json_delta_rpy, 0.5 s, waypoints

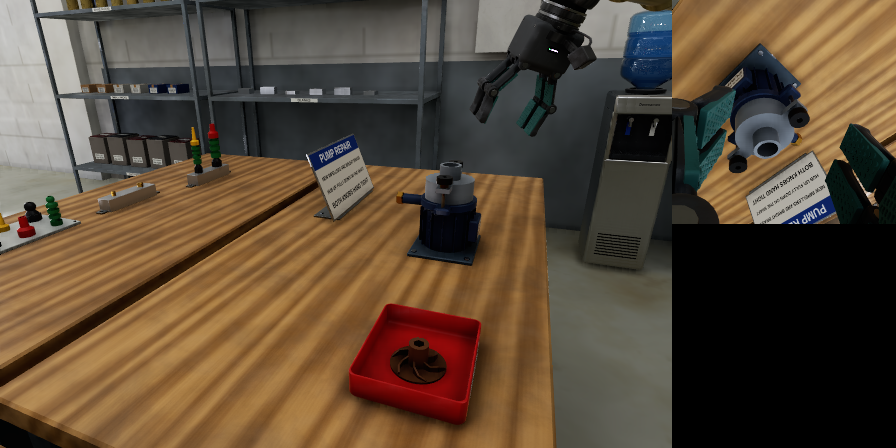R 598 -299 288, 39 -6 -92, 76 59 28, 80. Camera 491 471 390, 46 -81 -36, -88 -48 -3

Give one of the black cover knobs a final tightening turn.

{"arm": {"position": {"x": -39.3, "y": 5.7, "z": -2.2}, "rotation": {"roll": -0.5, "pitch": -5.4, "yaw": -0.3}}}
